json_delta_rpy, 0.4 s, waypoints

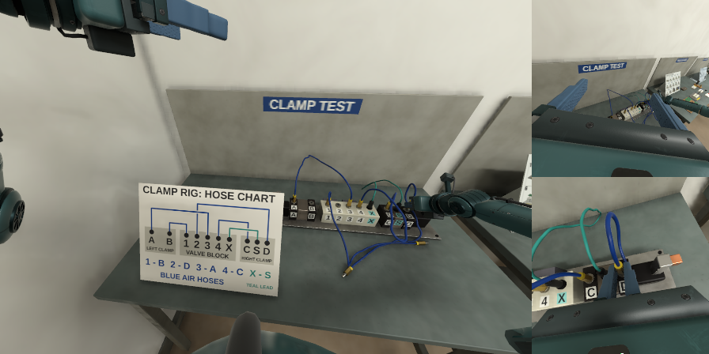R 540 -589 109, 68 -15 -71, -20 -98 1, 13. L 441 66 602, 67 -72 -18, -74 -68 -3, 110. Base. Camera 116 -8 578, 81 -7 -58, -9 -100 0

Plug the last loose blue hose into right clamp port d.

{"right": {"position": {"x": -0.4, "y": 0.6, "z": -5.2}, "rotation": {"roll": 0.0, "pitch": 0.5, "yaw": 0.0}, "grip": 0.00}, "left": {"position": {"x": 0.2, "y": -0.2, "z": -0.1}}, "base": {"forward": 0.0, "left": -0.1, "turn_left": 0.0}}
